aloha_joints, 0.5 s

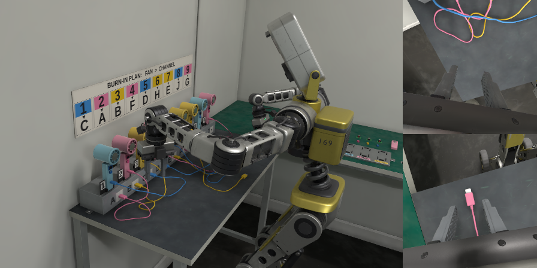R joints 57 76 -71 119 91 -98 -136, 277 -326 63, -36 0 -93, 2 100 0, 42. L joints 100 81 -93 98 92 -96 -15, 396 450 182, 1 0 -100, -53 -85 -1, 42. Torso joints 390. Base. Camera -254 1376 808, 43 -82 -39, -87 -49 6
[1.748, 1.417, -1.619, 1.709, 1.612, -1.683, -0.268, 0.39, 1.000, 1.324, -1.243, 2.082, 1.592, -1.708, -2.374, 0.39, 0.390, 0.000, 0.000, 0.000]

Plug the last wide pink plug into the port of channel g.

[1.748, 1.418, -1.619, 1.710, 1.612, -1.683, -0.268, 0.39, 0.982, 1.254, -1.364, 1.948, 1.598, -1.671, -2.419, 0.25, 0.390, 0.000, 0.000, 0.000]
